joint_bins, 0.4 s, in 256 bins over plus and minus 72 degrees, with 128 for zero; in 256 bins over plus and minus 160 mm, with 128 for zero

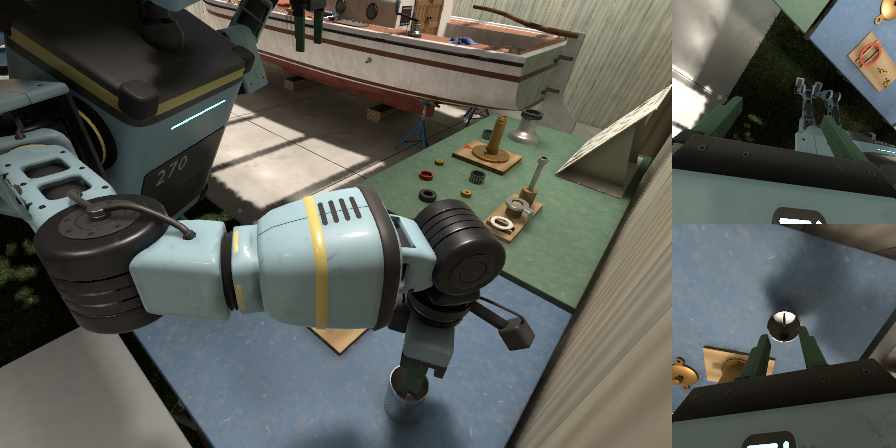R joints 121 31 -93 60 -86 91 -152, 647 -279 113, 0 0 -100, 0 -100 0, 40. L joints 43 118 29 123 -39 108 -135, 253 350 367, 0 0 -100, 0 -100 0, 110. Torso joints 408. Base. Camera 604 -567 536, -21 77 -60, 95 30 5

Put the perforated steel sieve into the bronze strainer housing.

126 128 128 128 127 126 128 92 128 128 128 128 128 128 128 255 128 128 128 128
